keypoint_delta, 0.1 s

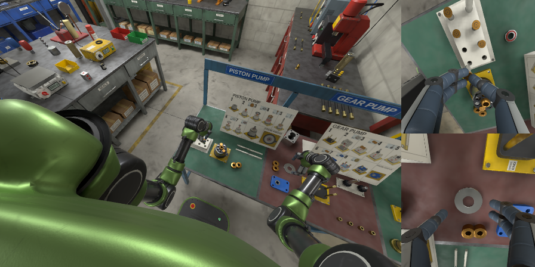R 591 820 276, 0 100 0, -24 0 -97, 76, tips 0 -47 145, 12 47 147, -12 46 147. L 25 747 430, 0 100 0, 77 0 63, 0, tips 0 10 144, 12 -7 146, -12 -8 147. Base. Camera 1700, 0 85 53, 100 0 0

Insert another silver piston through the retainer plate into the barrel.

R500500500501500504499500496t500500500i500500500m500500500 L553473468497499496502499503t500487494i500511495m500512495 B500500500
